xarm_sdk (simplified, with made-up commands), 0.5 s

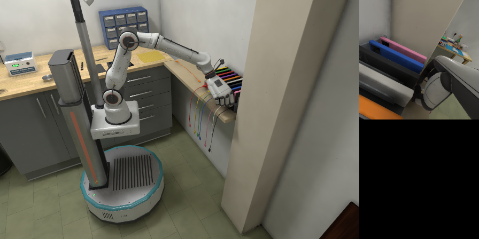R 711 -173 927, 26 6 -96, 31 -95 2, 1, tips 27 50 156, 26 81 158, 9 64 89, -15 61 80, -31 59 72. Base. Camera 241 -1273 1728, 13 78 -61, 98 -18 -1
arm.set_servo_cartesian([710.9, -173.3, 927.2, 178.8, -15.3, 18.2])
arm.set_gripper_position(5)
arm.move_thumb(27.1, 50.0, 155.6)
arm.move_index(25.6, 80.5, 157.8)
arm.move_middle(9.5, 63.7, 89.3)
arm.move_ring(-14.6, 60.8, 79.8)
arm.move_little(-31.0, 59.4, 72.4)
base.move(0.0, 0.0, 0.0)

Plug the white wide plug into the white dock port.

arm.set_servo_cartesian([684.8, -180.5, 942.4, 178.6, -14.6, 18.2])
arm.set_gripper_position(3)
arm.move_thumb(27.2, 59.9, 150.7)
arm.move_index(27.0, 71.9, 153.1)
arm.move_middle(9.5, 63.8, 89.4)
arm.move_ring(-14.8, 61.1, 79.3)
arm.move_little(-30.2, 59.4, 72.8)
base.move(-0.2, -0.1, 0.0)
